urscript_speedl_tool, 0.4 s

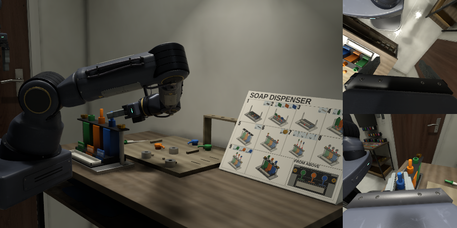R -206 230 1392, -90 27 33, 35 1 94, 21. L -641 68 1444, 0 100 0, -93 0 37, 110. Base. Camera 1192, 0 16 99, 100 0 0

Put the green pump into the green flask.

speedl(in_tool([0.004, 0.002, -0.063, -0.03, -0.04, 0.00]), a=5) # right
rq_move(207) # right
speedl(in_tool([0.000, 0.000, 0.000, 0.00, 0.00, 0.00]), a=5) # left
rq_move(0) # left
set_base([0.000, 0.000, 0.000])
